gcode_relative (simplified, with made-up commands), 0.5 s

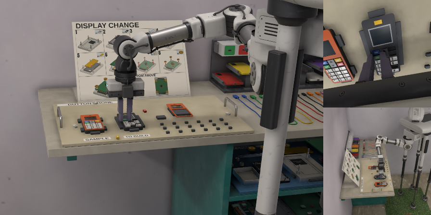R 707 105 37, 0 0 -100, -46 -89 0, 14. Base. Camera -525 1120 633, 68 -65 -33, -68 -73 3

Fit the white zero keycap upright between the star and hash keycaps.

G91 G1 X0.0 Y0.0 Z0.0 A0.0 B0.0 C0.0 S29.2
